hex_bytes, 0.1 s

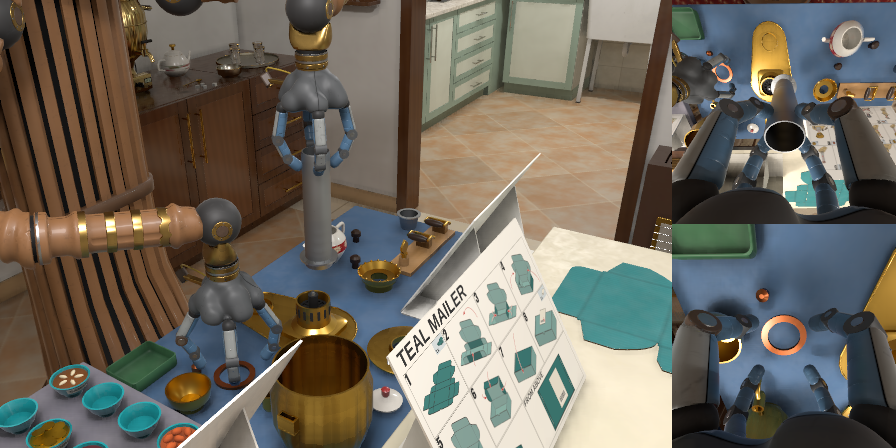R -211 754 963, 0 100 0, 98 0 19, 100, tips 0 -60 179, 59 0 178, 0 60 179, -59 0 179. L -50 440 1159, 0 100 1, -19 -1 98, 50, tips 0 35 179, 34 0 179, 0 -34 179, -36 0 179. Base. Camera 1504, -1 45 89, 100 2 0

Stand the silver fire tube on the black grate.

8008008008008008007CE80080080080080080080080080080080080084F74683D800800800D1D800800800800800800800800800800800800800800800
